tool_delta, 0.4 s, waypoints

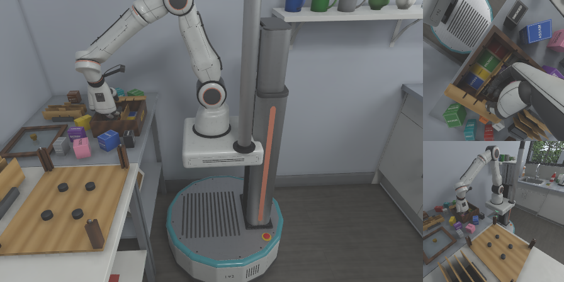R -453 577 1192, -5 50 86, 3 86 -50, 23, tips 22 44 176, 34 89 178, 9 88 178, -14 57 93, -30 55 85. Base. Camera 1441, -1 55 83, 100 1 0

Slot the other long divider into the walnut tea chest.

R498487524500499501499t500500500m500500500r500500500l500500500 B500500500
